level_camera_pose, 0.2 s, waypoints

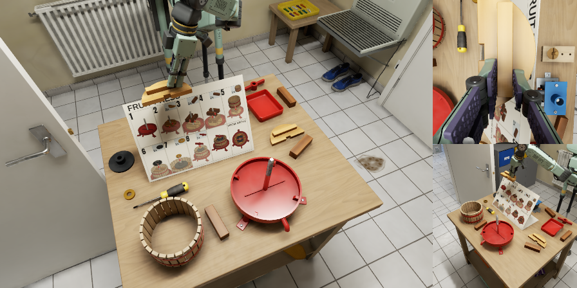R -146 496 624, -32 94 -12, -37 0 93, 18. Base. Camera 857, -3 80 60, 100 4 0
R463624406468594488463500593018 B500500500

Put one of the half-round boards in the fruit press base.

R464624406468594488463500593010 B549529509
